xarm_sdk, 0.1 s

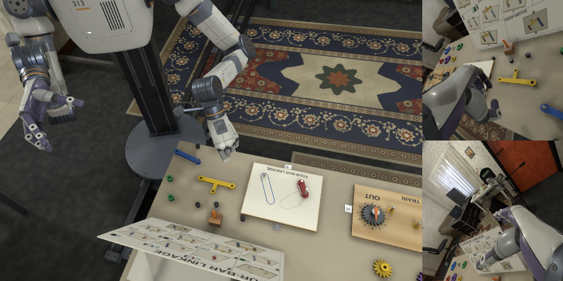R 553 -35 431, 54 81 -21, 82 -57 -7, 96, tips 15 -12 123, 21 106 124, 4 106 125, -13 107 122, -28 104 102. L 473 308 91, 0 1 -100, -96 -27 0, 15, tips 17 -25 106, 17 -67 108, 6 -43 74, -10 -40 66, -22 -39 59. Base. Camera 1022 315 949, -58 -3 -82, 9 99 -10
right.set_servo_cartesian([553.2, -35.2, 431.3, -162.2, -77.2, 37.9])
right.set_gripper_position(850)
right.move_thumb(14.9, -12.0, 123.1)
right.move_index(21.1, 105.6, 124.2)
right.move_middle(3.9, 106.3, 125.3)
right.move_ring(-12.5, 106.7, 121.6)
right.move_little(-28.1, 104.4, 102.2)
left.set_servo_cartesian([472.7, 307.9, 90.9, -180.0, 0.4, -74.1])
left.set_gripper_position(134)
left.move_thumb(16.9, -24.9, 106.3)
left.move_index(17.2, -66.9, 107.7)
left.move_middle(6.0, -43.3, 73.6)
left.move_ring(-9.8, -40.3, 66.1)
left.move_little(-21.6, -38.8, 59.4)
base.move(0.0, 0.0, 0.0)

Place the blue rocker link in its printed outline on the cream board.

right.set_servo_cartesian([553.1, -35.1, 431.3, -162.3, -77.1, 37.9])
left.set_servo_cartesian([453.8, 269.5, 85.9, -179.8, -0.1, -88.1])
left.set_gripper_position(98)
left.move_thumb(16.9, -25.9, 105.3)
left.move_index(17.2, -64.9, 106.7)
left.move_middle(6.0, -43.3, 74.6)
left.move_ring(-9.8, -40.3, 65.1)
left.move_little(-20.6, -38.8, 59.4)
